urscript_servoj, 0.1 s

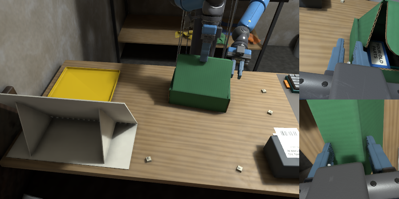R joints -31 11 105 -9 -103 -61, 492 -7 169, 27 -1 -96, 96 -2 27, 62. L joints -20 -20 98 -71 -17 76, 491 131 96, 95 -5 -30, -5 -100 1, 20. Torso joints 758. Base. Camera 1292 -43 683, -69 -16 -70, -22 97 0
servoj([-0.5399, 0.2006, 1.8360, -0.1533, -1.7982, -1.0582]) # right
rq_move(88) # right
servoj([-0.3517, -0.3530, 1.7060, -1.2372, -0.2995, 1.3255]) # left
rq_move(201) # left
set_torso([0.758])
set_base([0.000, 0.000, 0.0000])

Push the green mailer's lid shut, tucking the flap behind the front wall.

servoj([-0.5391, 0.2010, 1.8345, -0.1523, -1.7979, -1.0578]) # right
servoj([-0.3541, -0.3394, 1.6686, -1.2960, -0.2952, 1.3857]) # left
set_base([0.000, 0.000, 0.0001])
